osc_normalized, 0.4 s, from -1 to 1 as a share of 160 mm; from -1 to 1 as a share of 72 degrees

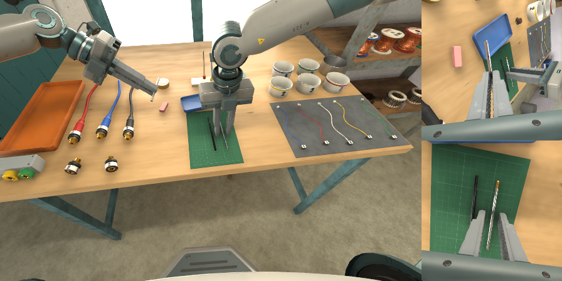R 504 -65 14, 0 0 -100, 10 -99 0, 24. L 596 139 107, -6 -76 -64, -5 -64 77, 5. Camera 130 -3 453, 61 -4 -79, -6 -100 0

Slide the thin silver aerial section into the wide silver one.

[-0.002, 0.004, -0.001, 0.000, 0.000, 0.000, 1.00, 0.000, 0.000, 0.000, 0.000, 0.000, 0.000, 1.00]
